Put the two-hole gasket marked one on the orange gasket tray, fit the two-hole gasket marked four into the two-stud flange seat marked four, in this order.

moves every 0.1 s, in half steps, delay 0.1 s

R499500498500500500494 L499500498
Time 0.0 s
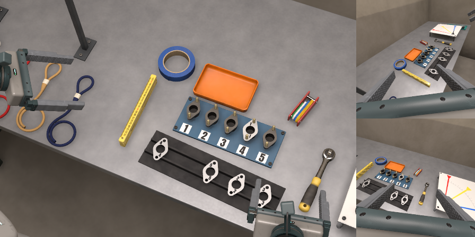C563 R549810361517561577598500479128e532735231 L425811434581554522527498404128e316840417

R499506505
R498512517498502501486
R498528540497504502500
R497544567494506501484
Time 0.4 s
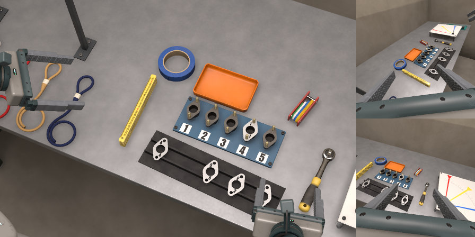C563 R549812363517562576598500478108e537739233 L425811434581554522527498404128e316840418

R496560593492506502500e622620593
R494570608492508502486
R492576613492510502500
R488578614492510502500
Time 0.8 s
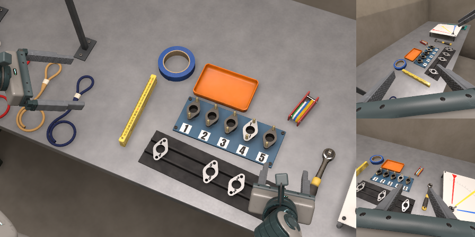C563 R548823380519566573597501474078e557760251 L425811434581554522527498404128e316840418

R487578612490510503488
R483580610490510503500
R479580607490512503492
R475584607489512502500e509672662
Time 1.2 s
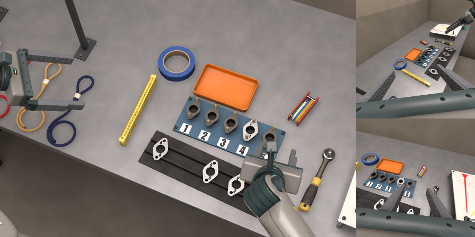C563 R546836399521571567595501468058e568792277 L425811434581554522527498404128e316840418

R471584609489512502492e490652661
R467588610489510502500
R464588605489510502500
R463584596490510503500
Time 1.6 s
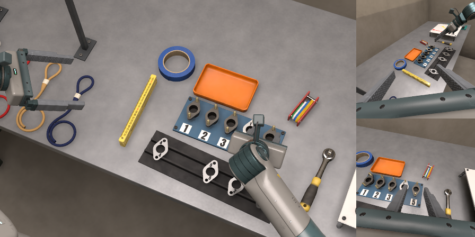C563 R541851417524576561593501463050e564815303 L425811434581554522527498404128e316840418

R466572580492510502500
R474554559494508501500
R482536536
hold
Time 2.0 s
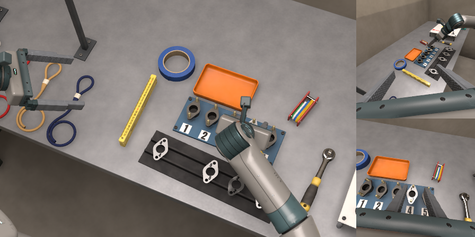C563 R536861429526579556591500458050e559825318 L425811434581554522527498404128e316840418

hold
R500500500500500500500
L499502498
hold
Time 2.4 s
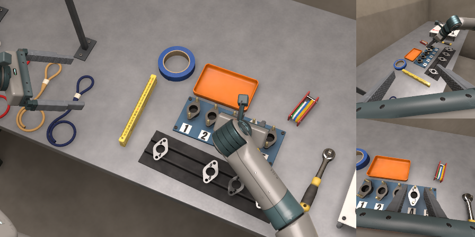C563 R536862430526579556591500458050e558826319 L425811434581554522527498404128e316840417

R499502498
R497512499
R498524501
R498542501
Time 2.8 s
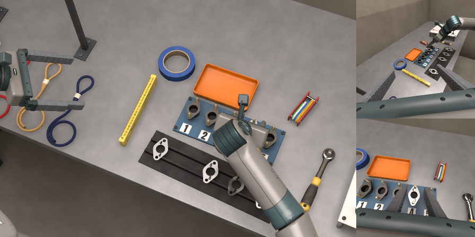C563 R535863430526579556591500458050e558826319 L425812434581554522527498404128e316840417

R500554500
R499554498
R499544498
R499526498
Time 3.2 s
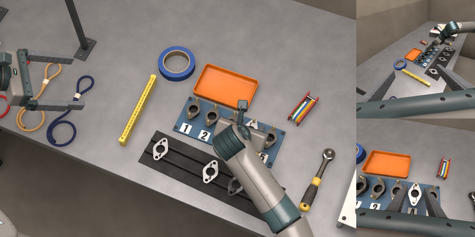C563 R536872430526579556591500458050e557829318 L425812434581554522527498404128e316840417

R499514498
hold
R499502498500500500460
R499500498500500500460
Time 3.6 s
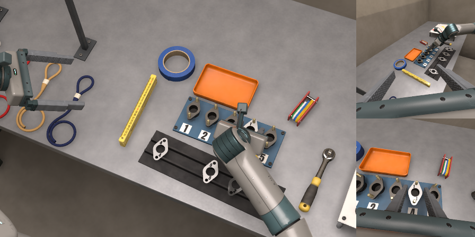C563 R536873430526579556591500458041e556830318 L425812434581554522527498404128e316840417

R499500498500500500490
R499500498500500500490
R499498498500500500490
R499492498
R499482498
R499470498
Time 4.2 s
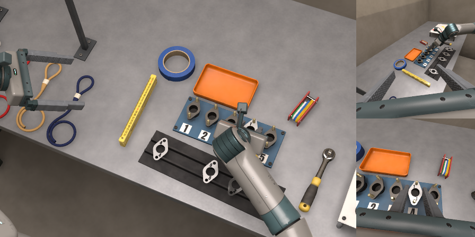C563 R535872430526579556591500458041e557830318 L425812434581554522527498404128e316840417

R499462498
R498452501
R498446504
R492448521498498501500
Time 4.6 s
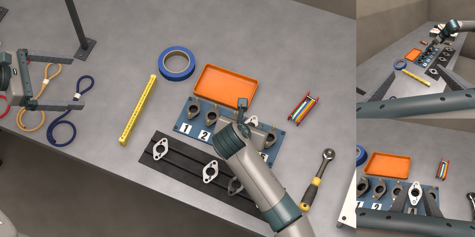C563 R535865430526579556591500458041e558827319 L425812434581554522527498404128e316840417

R484460540495498503500
R476480570491498505500
R468498593489498504500
R462510610487496505500
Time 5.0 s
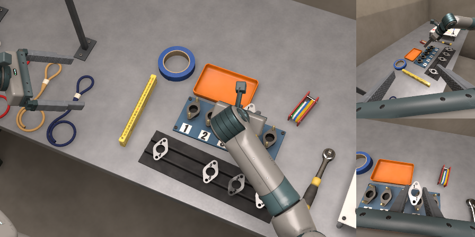C563 R532860440523582553591500459041e554826332 L425812434581554522527498404128e316840417

R457514617487496505500
R460514614487496505500e430502622
R463512603489496504500
R470510580490496503500
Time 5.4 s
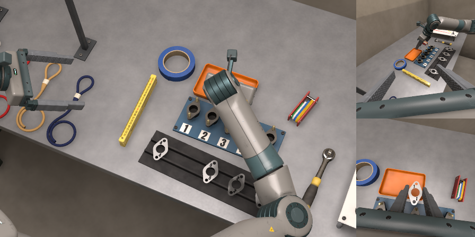C563 R526862459519587546592500461041e543826352 L425812434581554522527498404128e316840417

R478508554495498503500
R489504529
R495502512500500500500
hold
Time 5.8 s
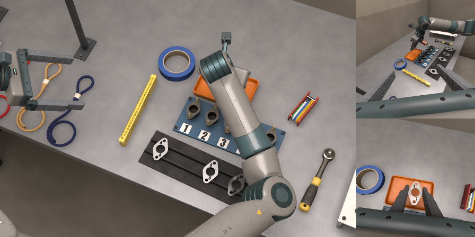C563 R523863467518588543592500462041e538825359 L425812434581554522527498404128e316840417

hold
hold
R501514497
R501530497
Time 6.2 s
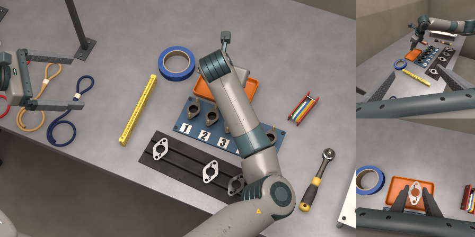C563 R523864467518588543593500462041e538825360 L425812434581554522527498404128e316840417

R500556496
R500570496
R500568496
R501552497501500502513
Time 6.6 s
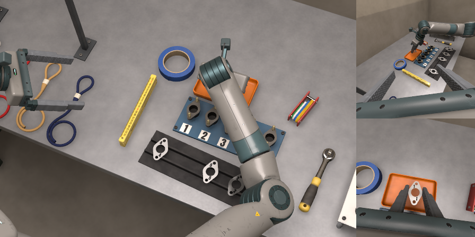C563 R523874466518588543593500462041e537829358 L425812434581554522527498404128e316840417

R499530498
hold
hold
R499498498
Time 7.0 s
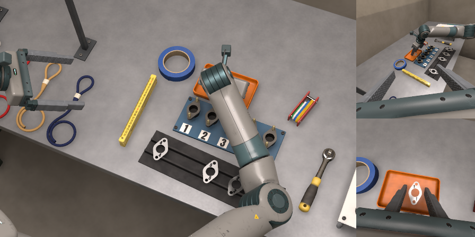C563 R523878466517588543592501462054e537831357 L425812434581554522527498404128e316840417

R499488498
R499474498
R498446497
R494424494497500499500
R482416481494502501500
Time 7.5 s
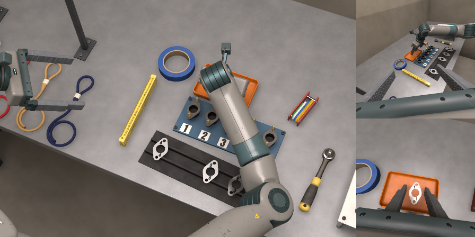C563 R523872466517588544593501462054e538828358 L425812434581554522527498404128e316840417

R463424464490502503500
R437450440485502506500
R419474420482504508500
R404494408477504511500
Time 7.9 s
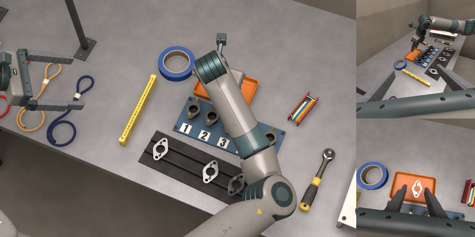C563 R516860460516591539592500461054e538824360 L425812434581554522527498404128e316840417

R399504402475504512500e490506511
R396508401473504513500e500484512
R395508399472504512500e508460514
R395508399472504512500e515442514
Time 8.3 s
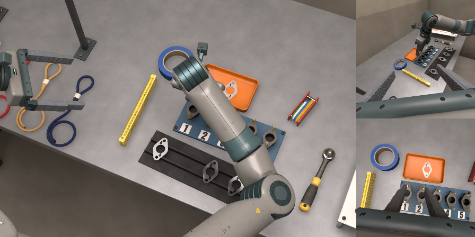C563 R500861444511596526591501459054e538822361 L425812434581554522527498404128e316840418

R394506398473504513500e513434518
R397508398473506513500e510430522
R400510401475506512500e501446522
R416520415478504510500e492476518
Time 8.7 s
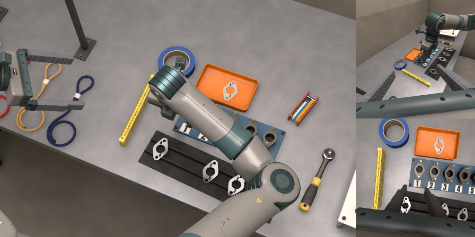C563 R482861428505599512590501456054e540812364 L425812434581554522527498404128e316840418

R433532433482502508500
R457538458
R477538476493502504500
R490526492
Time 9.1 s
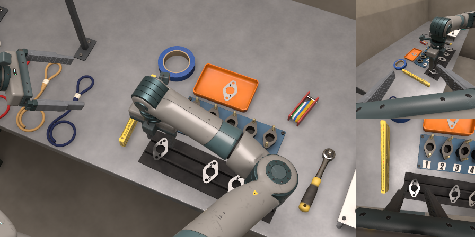C563 R472866417501600503589500455054e538813365 L425812434581554522527498404128e316840417

hold
R499506498
hold
hold
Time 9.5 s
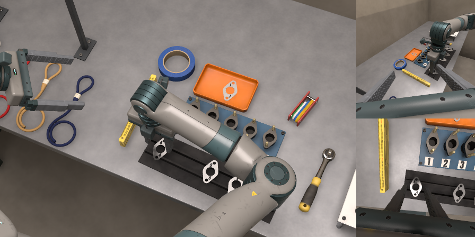C563 R471869417501600502589500454054e538814365 L425812434581554522527498404128e316840417

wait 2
R501510497
R500520496500498500500
R500534496
R499542498
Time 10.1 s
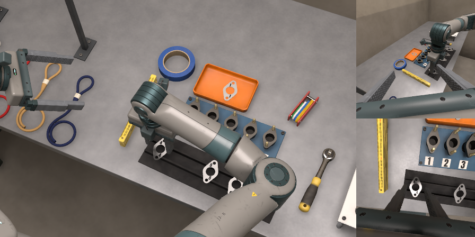C563 R471871416501600502589500455054e538816365 L425812434581554522527498404128e316840417

R499540498
R499534498
R501520497
hold
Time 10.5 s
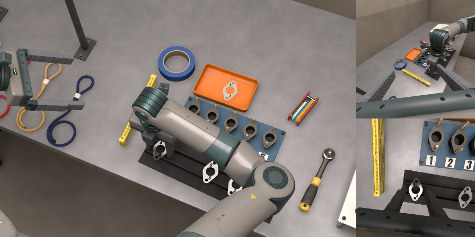C563 R471877416501600502589500455054e538819364 L425812434581554522527498404128e316840417

R499504498
R499502498500500500460
R499502498500500500460
R499502498500500500490
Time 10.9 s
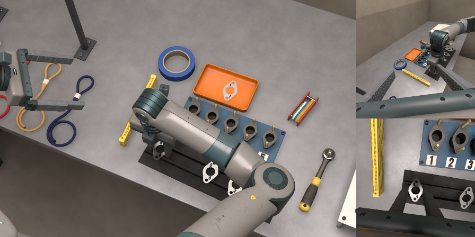C563 R471877416501600502589500455041e538819363 L425812434581554522527498404128e316840417

R499502498500500500490
R499500498500500500490
R499490498
R499476498
R500454500
R501438497
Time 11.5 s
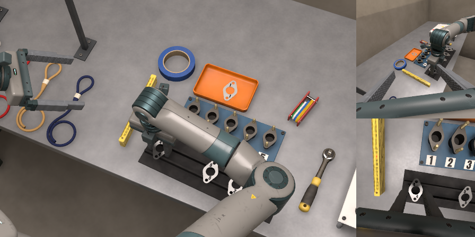C563 R471874416500600502589500455041e538817364 L425812434581554522527498404128e316840417

R502440499e505460513
R499452498e506462510
Re504472507
R499488498
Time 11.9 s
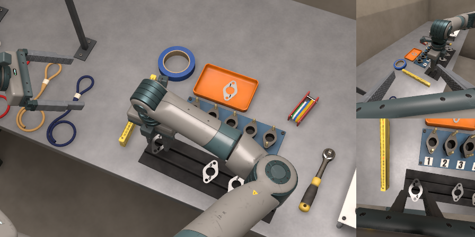C563 R471865416501600502589500455041e539811366 L425812434581554522527498404128e316840418

hold
hold
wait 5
R513500499
R529500502
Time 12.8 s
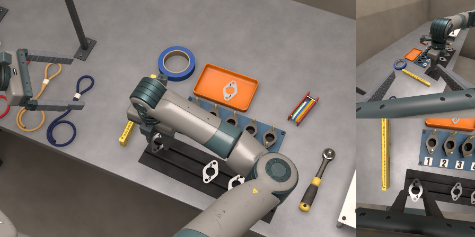C563 R472865416501600502589500455041e539810366 L425812434581554522527498404128e316840417

R561498509
R589496513500502500500
R615494519
R630494521
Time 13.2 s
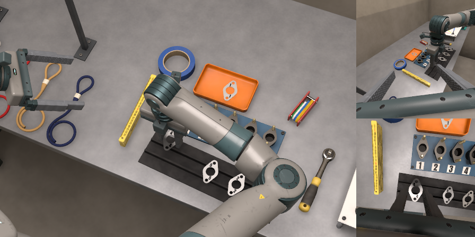C563 R484864419500600501589500454041e545808359 L425812434581554522527498404128e316840417

R639494523502502499500
R641494524
R641494524502504499500
R639494523
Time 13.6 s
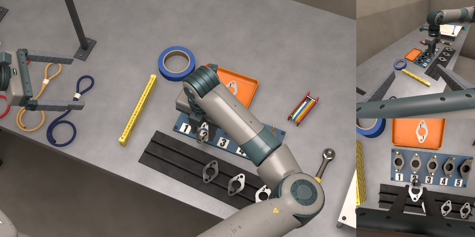C563 R508863423500600501589501454041e552805350 L425812434581554522527498404128e316840417

R635494521
R625496520
R602508517502502499500
R574522512
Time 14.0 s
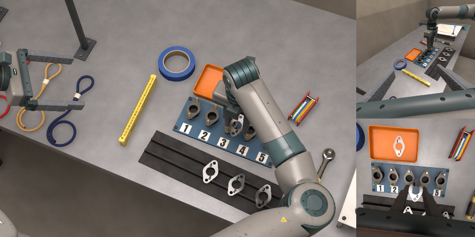C563 R529863427500600501588501452041e555803345 L425812434581554522527498404128e316840417

R541534506
R517536502
R504526500
hold
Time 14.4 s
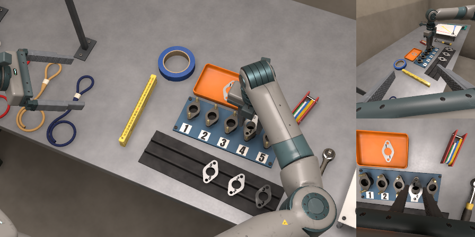C563 R534868428500600502588501452041e555805344 L425812434581554522527498404128e316840417

hold
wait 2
R499504498
R497508499499500498500
R497512499
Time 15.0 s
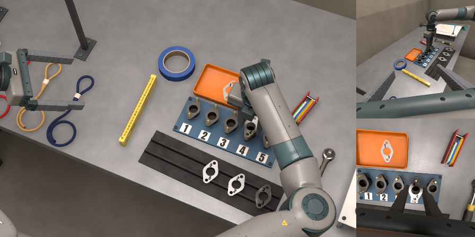C563 R535869428500600502588501452041e555805344 L425812434581554522527498404128e316840417

R497512499
R499512498
R499512498
R499520498
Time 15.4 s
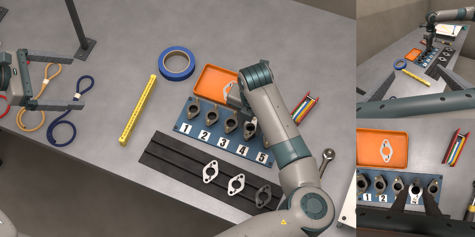C563 R534870428501600501588500452041e555806345 L425812434581554522527498404128e316840417

R499524498
R499522498
R499520498
R499514498
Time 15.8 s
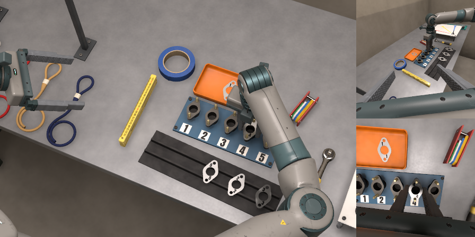C563 R534874428501600501588500452041e554808345 L425812434581554522527498404128e316840417

hold
hold
hold
R499506498500500500510
R499506498500500500509
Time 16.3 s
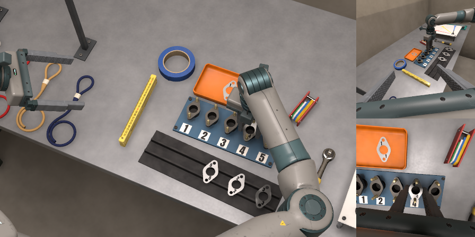C563 R534875428501600502588500452041e554808344 L425812434581554522527498404128e316840417

hold
hold
R499494498
R499486498
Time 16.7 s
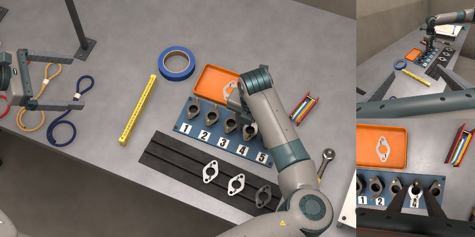C563 R534876428501600502588500452050e554808344 L425812434581554522527498404128e316840417

R499468498e505476501
R499446498e506466506
R501422497500500500525e507458505
R499402498e506456506
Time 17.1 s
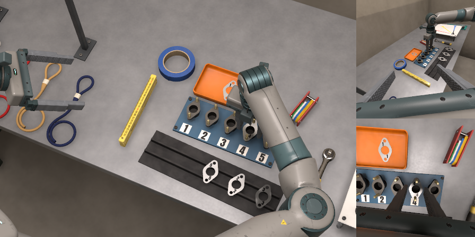C563 R534870428501600502588500452050e556804345 L425812434581554522527498404128e316840418

R499394498500500500540e503456510
R498400497500500500540
R498418497500500500530
R498442497
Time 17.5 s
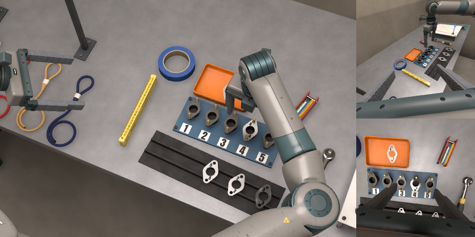C563 R534853428501600502588500452127e556797345 L425812434581554522527498404128e316840418

R499466498
R499484498
hold
hold
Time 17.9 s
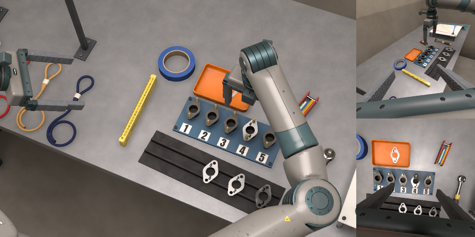C563 R534847427501600502588500452128e556795346 L425812434581554522527498404128e316840418

hold
hold
hold
hold
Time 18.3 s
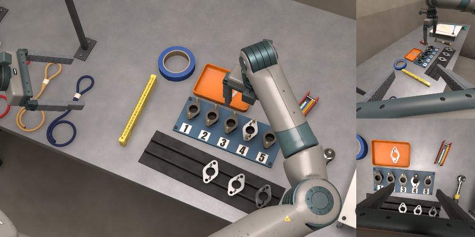C563 R534847427501600502588500452128e556795346 L425812434581554522527498404128e316840418

hold
hold
hold
hold
